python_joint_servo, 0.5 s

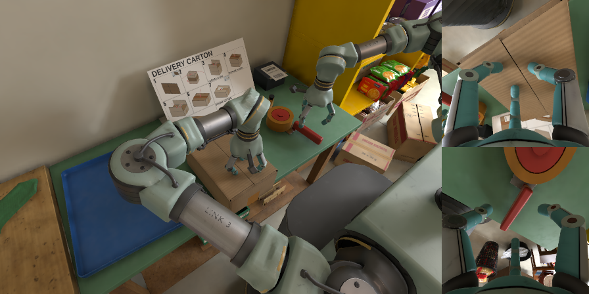R joints 119 48 -126 114 -102 83 -61, 444 -262 101, -1 0 -100, 9 -100 0, 86, tips 0 -51 147, 44 25 147, -44 25 147. L joints 104 29 -98 119 -111 100 148, 405 93 129, 0 0 -100, -2 100 0, 50, tips 0 33 147, 28 -17 147, -29 -17 147. Torso joints 272. Base. Camera 103 377 733, 52 -35 -78, -57 -82 -2
right.servo_j([2.069, 0.837, -2.195, 1.998, -1.772, 1.450, -1.061])
right.gripper.move(0.086)
right.move_thumb(0.000, -0.051, 0.147)
right.move_index(0.044, 0.025, 0.147)
right.move_middle(-0.044, 0.025, 0.147)
left.servo_j([1.817, 0.510, -1.708, 2.079, -1.933, 1.750, 2.591])
left.gripper.move(0.050)
left.move_thumb(0.000, 0.033, 0.147)
left.move_index(0.028, -0.017, 0.147)
left.move_middle(-0.029, -0.017, 0.147)
torso.move(0.272)
base.move(0.000, 0.000, 0.000)

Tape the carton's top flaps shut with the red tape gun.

right.servo_j([1.916, 0.822, -2.212, 1.992, -1.880, 1.328, -0.950])
right.gripper.move(0.088)
right.move_thumb(0.000, -0.052, 0.147)
right.move_index(0.045, 0.026, 0.147)
right.move_middle(-0.045, 0.026, 0.147)
left.servo_j([1.807, 0.509, -1.716, 2.081, -1.943, 1.742, 2.596])
left.gripper.move(0.060)
left.move_thumb(0.000, 0.035, 0.147)
left.move_index(0.034, -0.022, 0.149)
left.move_middle(-0.033, -0.020, 0.148)
